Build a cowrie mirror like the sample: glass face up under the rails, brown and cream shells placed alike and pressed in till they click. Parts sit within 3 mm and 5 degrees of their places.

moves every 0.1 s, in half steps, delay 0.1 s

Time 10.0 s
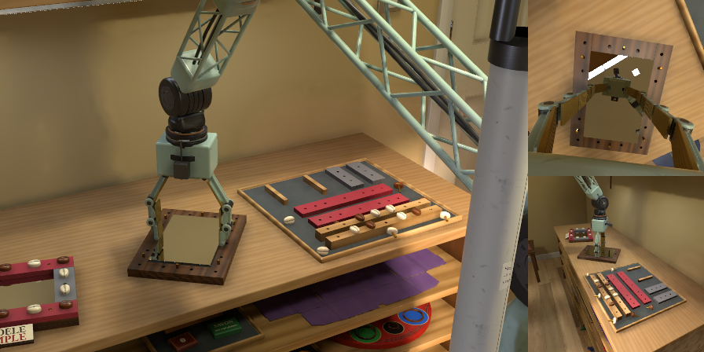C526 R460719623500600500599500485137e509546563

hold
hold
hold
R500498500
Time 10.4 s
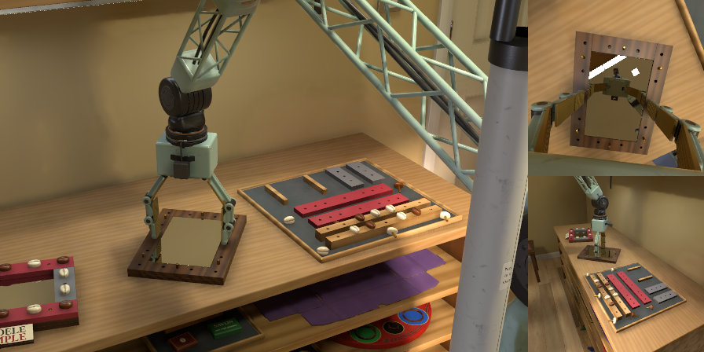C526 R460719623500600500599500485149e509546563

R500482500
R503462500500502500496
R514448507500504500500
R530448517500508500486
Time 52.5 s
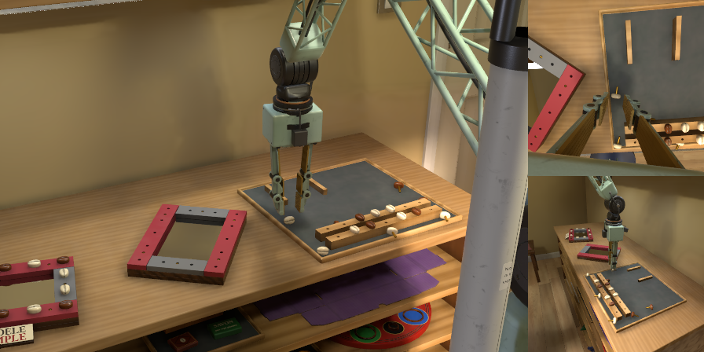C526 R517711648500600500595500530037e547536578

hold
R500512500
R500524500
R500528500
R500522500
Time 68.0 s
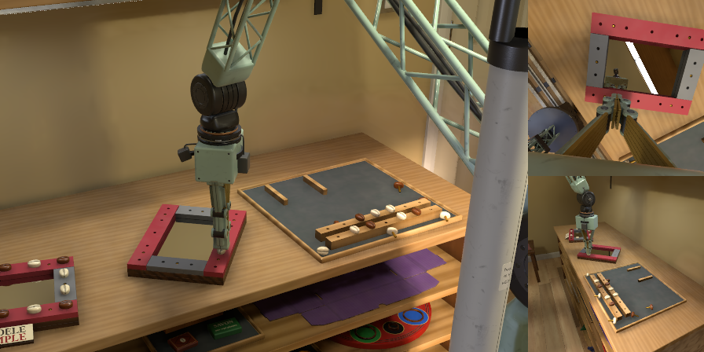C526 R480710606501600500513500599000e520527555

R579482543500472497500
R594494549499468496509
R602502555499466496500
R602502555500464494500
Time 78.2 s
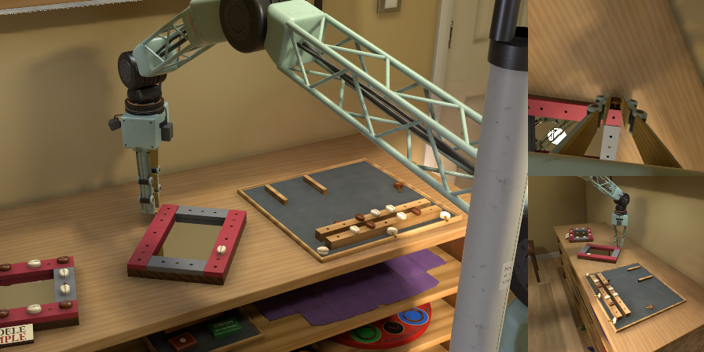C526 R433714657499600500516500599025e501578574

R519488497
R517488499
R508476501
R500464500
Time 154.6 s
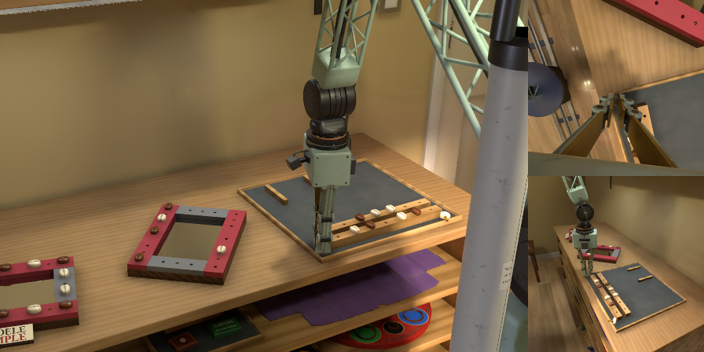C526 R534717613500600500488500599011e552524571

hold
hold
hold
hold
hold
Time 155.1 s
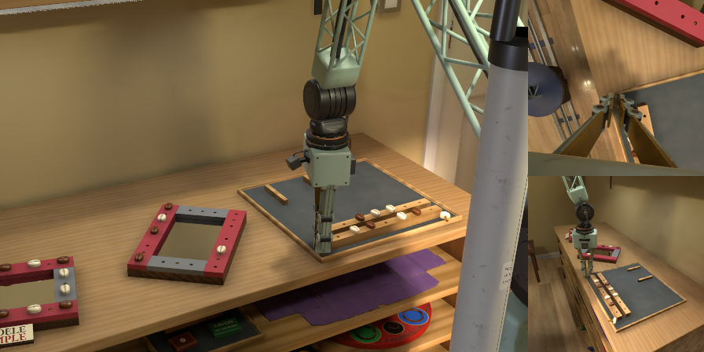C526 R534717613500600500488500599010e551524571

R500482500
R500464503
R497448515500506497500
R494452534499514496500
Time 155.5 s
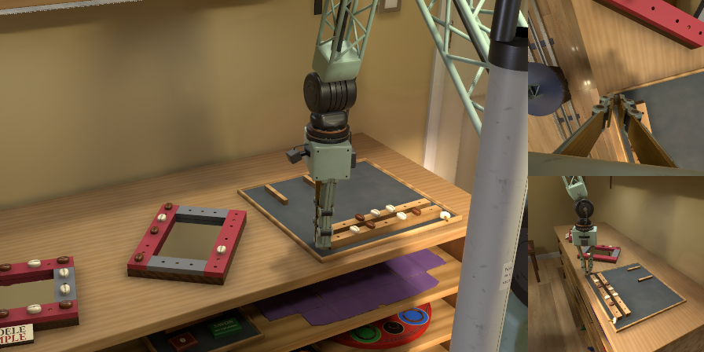C526 R534711614500600501490499599010e553519567

R491470557498524494500
R488486576499532493500
R485500584501534492500
R486502583502534490500
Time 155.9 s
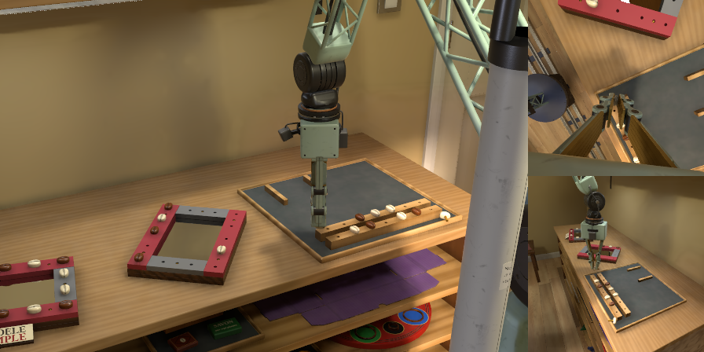C526 R531706628505600498510502599010e552523570

R487502584502534490500
R486506583502534490500
R487520577502532493500
R489536562502526493500
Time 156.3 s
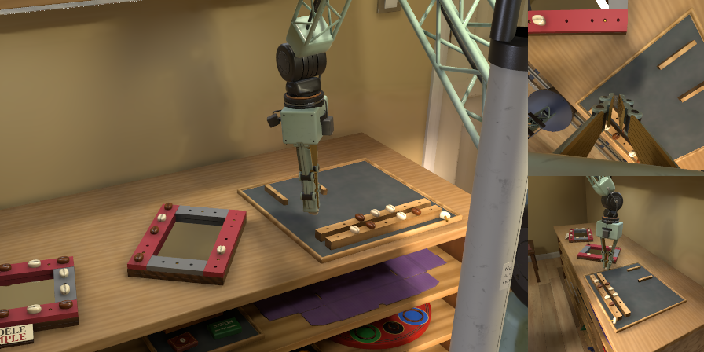C526 R528708645511599494535502594010e548535578

R494546536502514496500
R496544514504506499500
R500532503
R502520499
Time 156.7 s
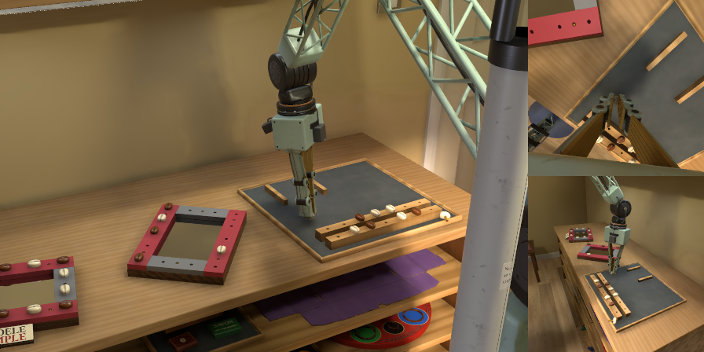C526 R527716650512599494542500591010e546543583

R500508500
hold
R500500500
hold
R500500500500500500512
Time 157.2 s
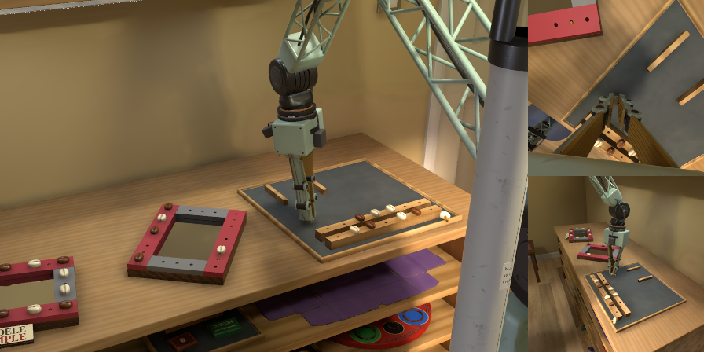C526 R527717650512599495541500591010e546544583

hold
hold
hold
R500498500
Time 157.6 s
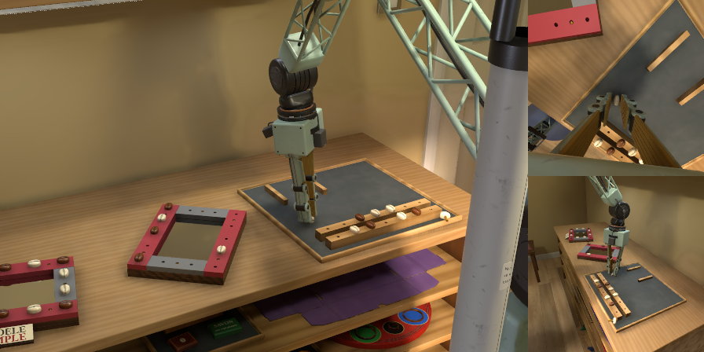C526 R527717650512599495541500591022e546544583

R500484500
R502470499500500503508
R503472497503500510500
R506486495506500516504
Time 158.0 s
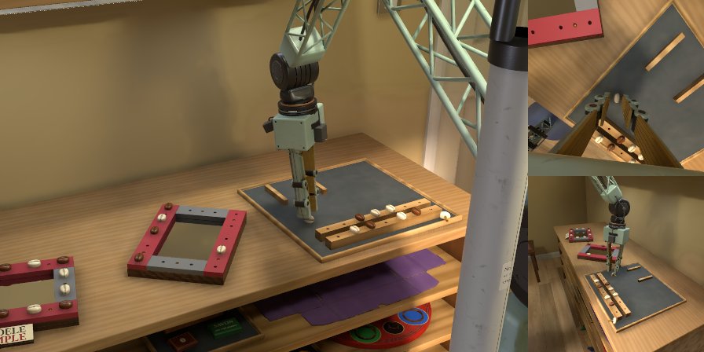C526 R528713650509599496541500591030e548539581

R506494495507500518500
R505494496506494513500
R502498499502466509500
R500500500500436503500
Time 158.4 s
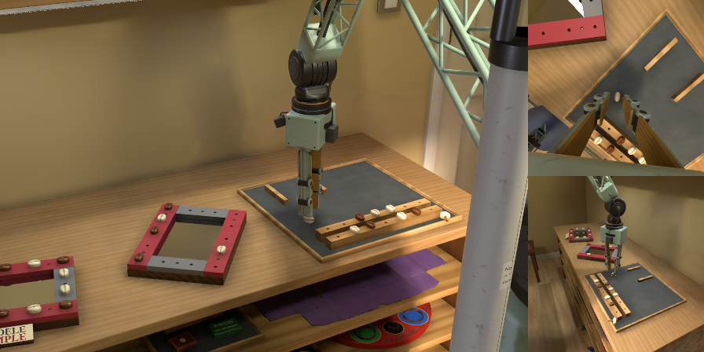C526 R529712649500600500532500595035e553535580

R500500500500420500500
R500500500500418500500
R500500500500418500500
R500500500500418500500
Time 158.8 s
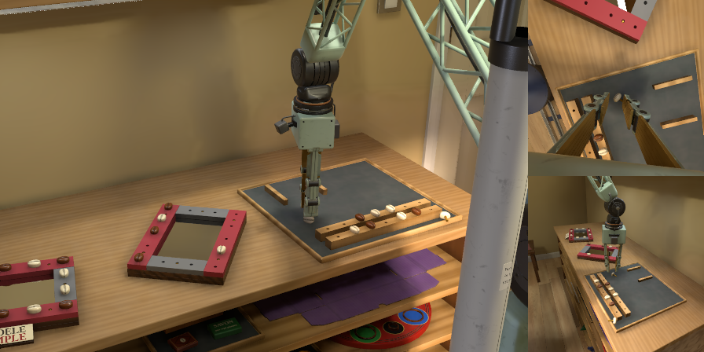C526 R529712649500600500474500596035e554535580

R500500500500418500500
R500500500500418500500
R500502500500418500500
R500500500500420500500
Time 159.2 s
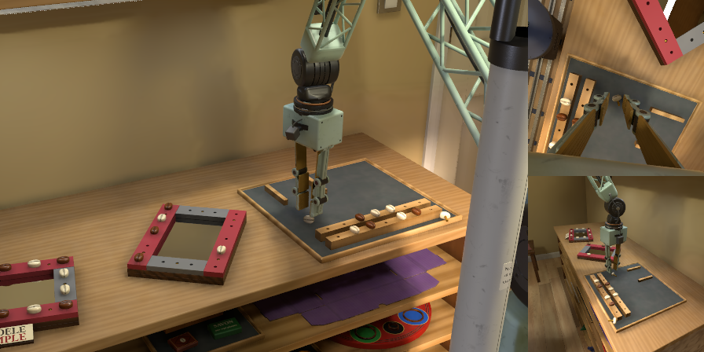C526 R529712649500600500423500564035e554535580

R500498500500440500500
R498500501500472500500
hold
R500500500500500500500
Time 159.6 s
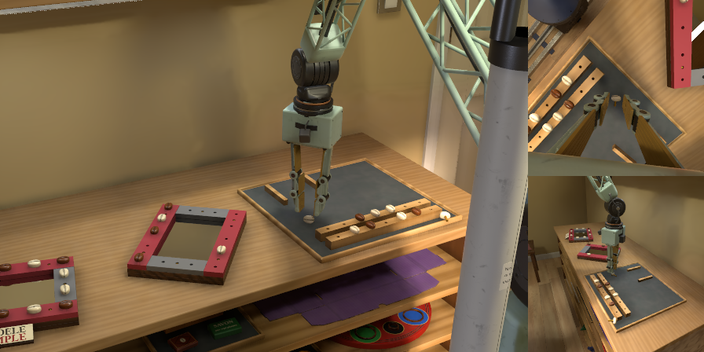C526 R528712649500600500409500541035e553535580

hold
hold
hold
R498512501500502500500
R500524503500504500500
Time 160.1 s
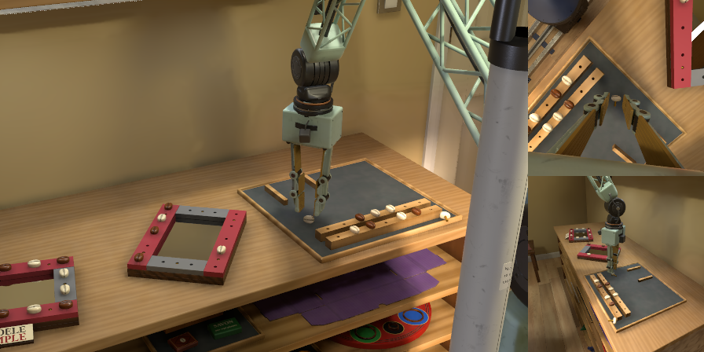C526 R529712649500600500409500541035e553535580

R500528503500504500500
R501520502
R500518500
R500518500
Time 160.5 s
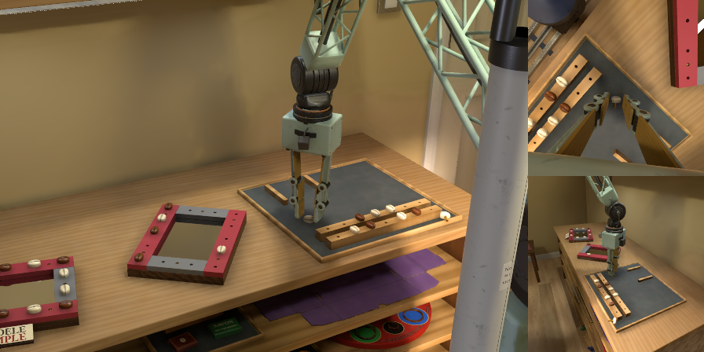C526 R529717650500600500410500543035e553539582

R500512500
hold
hold
R500498500500500500488
hold
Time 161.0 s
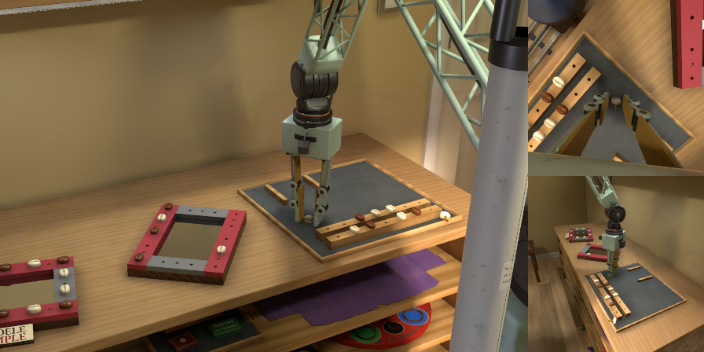C526 R529719650500600500410500543034e553540583

hold
hold
R498500501500500500496
hold
hold
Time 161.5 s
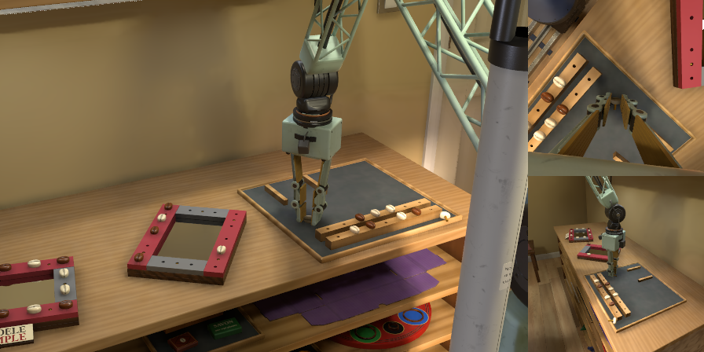C526 R528719650500600500410500543025e553540583

hold
R502480499
R499460498
R488442495500504500500
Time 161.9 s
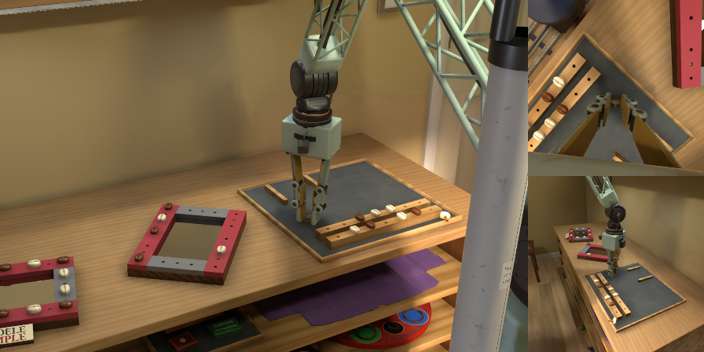C526 R529716650500600500410500543025e553537581

R471446491499510498500
R441462480497520500500
R413482472497530500500
R395496466498536501500
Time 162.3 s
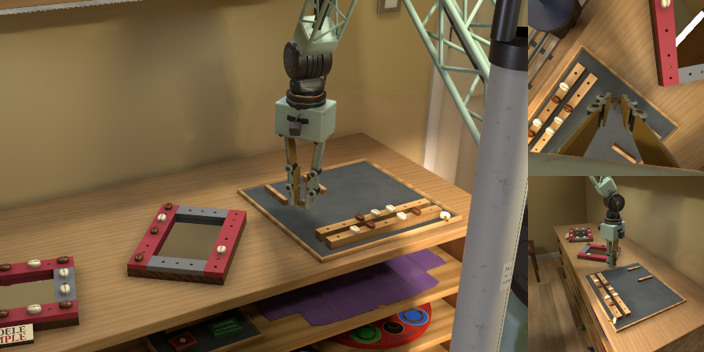C526 R520706646500600500415500552025e547532575

R392498466500538500500
R394500464500538503500
R392502463500536503500
R394500464498536504500
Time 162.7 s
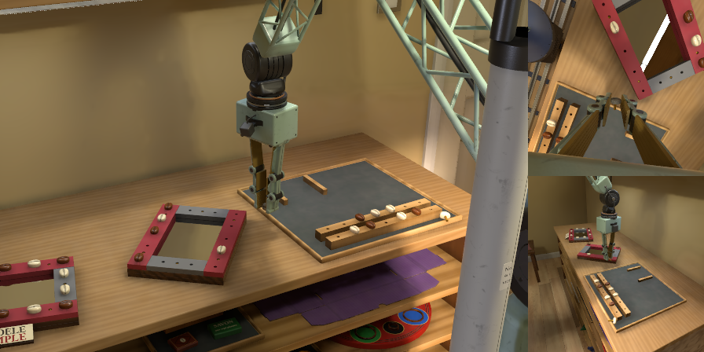C526 R497706639500600500433500574025e533533569

R391500464498538504500
R392502466498538504500
R392500466500536503500
R392500466500536503500
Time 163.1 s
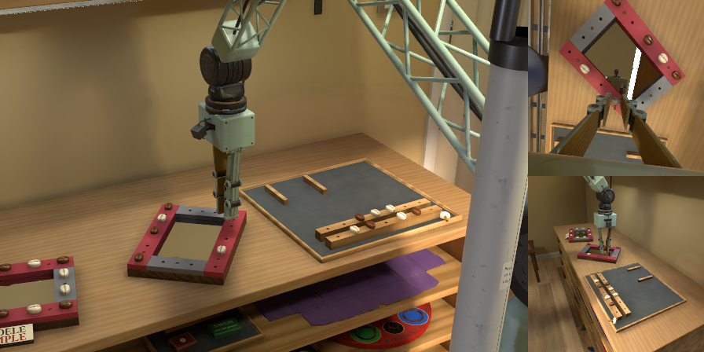C526 R475706631500600499455500590025e520537564

R392500466500538503500
R394502464500538503500
R391502464501536504500
R392500466501536504500
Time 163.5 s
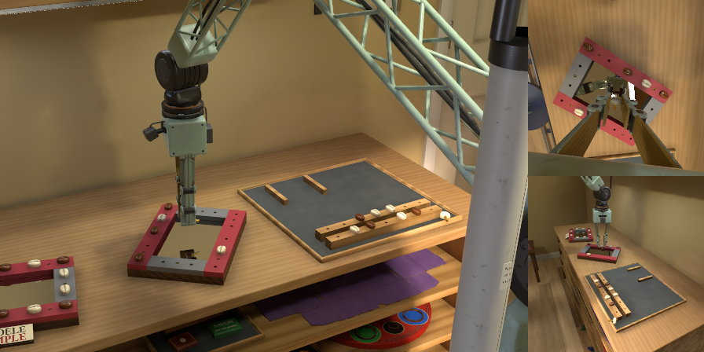C526 R452706623500600500482500598025e507541557

R394500464501536504500
R398504466500536503500
R406508470500532503500
R435516479501522504500
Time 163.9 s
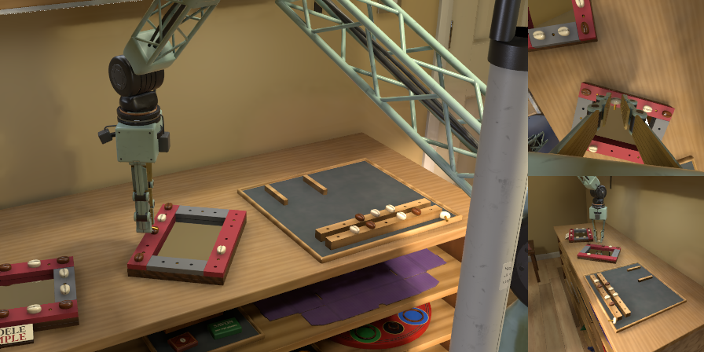C526 R430706616499600500508500600025e495548551

R467526489501512504500
R490520498
R498514501
R503508500
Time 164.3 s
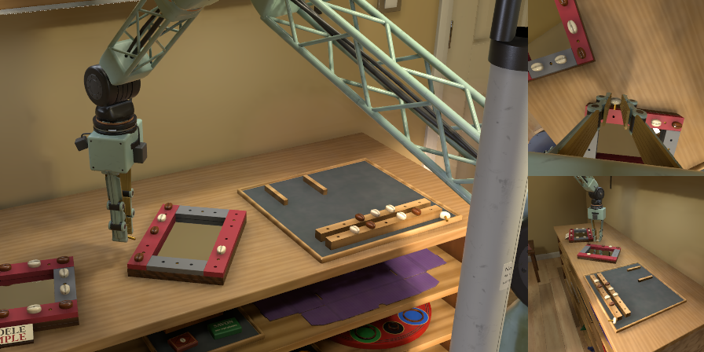C526 R423710613498600501516500599025e492552551

hold
hold
R501500502
hold
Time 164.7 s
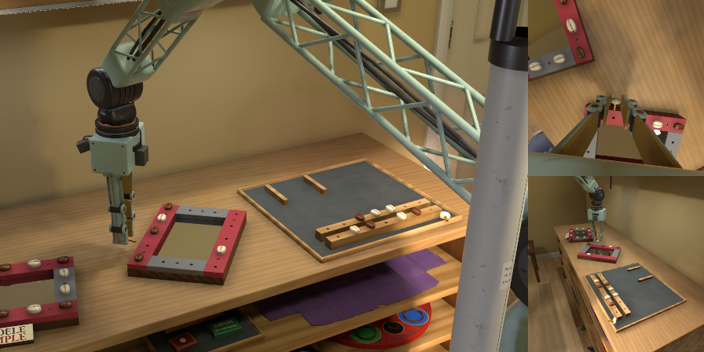C526 R423711613498600501516500599025e493552551

hold
hold
R502522499
R503542500500498500500
R503546500
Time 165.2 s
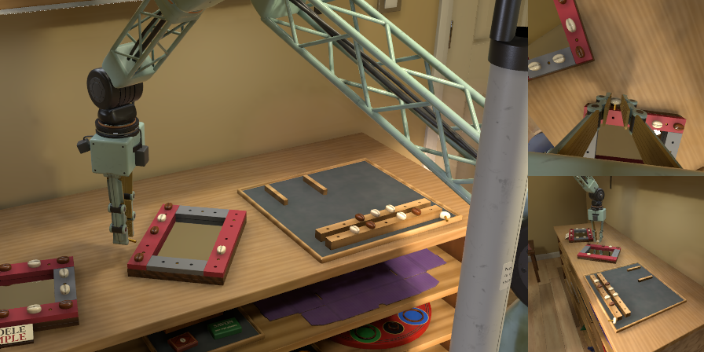C526 R424714613498600501516500599025e492554552

R504526499
R506500498
R509480498499500498500
R510470499
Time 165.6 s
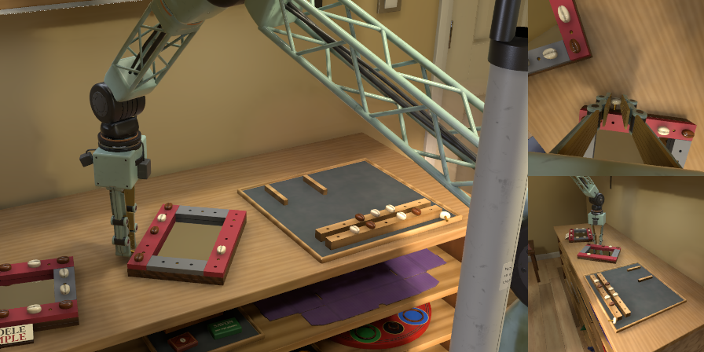C526 R425718613497600501515500599025e492554552

R513476500500500497500
R513484500500500497500
R513484497499500496500
R516490497
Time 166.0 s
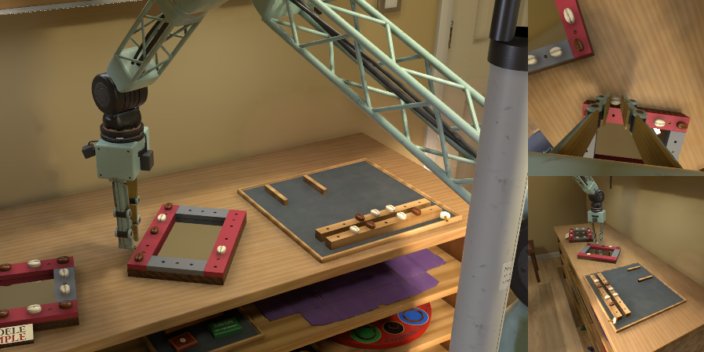C526 R427713613499600501515500599025e494551552

R515490496
R509478498
R500464500
R504460499
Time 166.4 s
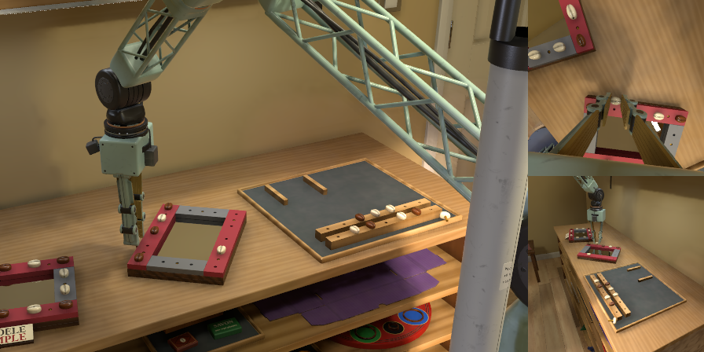C526 R429709613500600500515500599025e495547551

R516470497
R525484495
R526494496
R516502497
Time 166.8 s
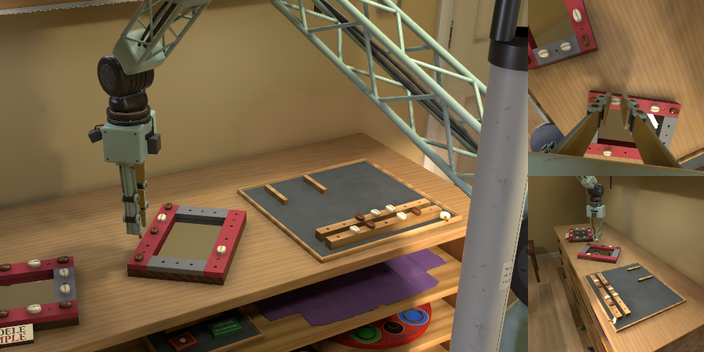C526 R433704612500600500515500599025e498542550

R507508499
R500508500
R500506500
hold
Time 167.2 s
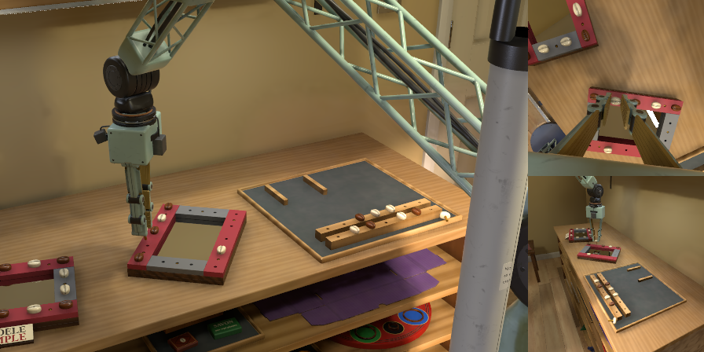C526 R434705612500600500515500599025e498543550

R500502500
hold
hold
R506502500488506502500
R508504501480510504500
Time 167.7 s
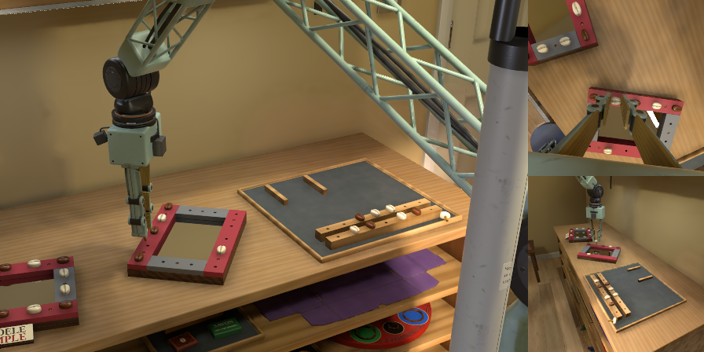C526 R434705612500600499516501599025e499544551

R507510505481508506500
R501512502
R500516500
R502516499
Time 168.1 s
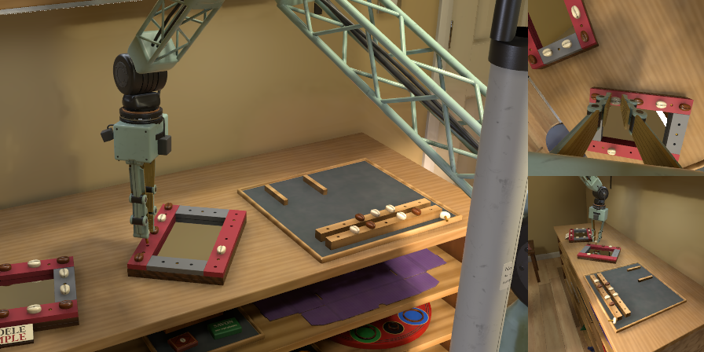C526 R435708612497599489520511597025e500548556

R503514500
R506514500
R506516500
R503518500
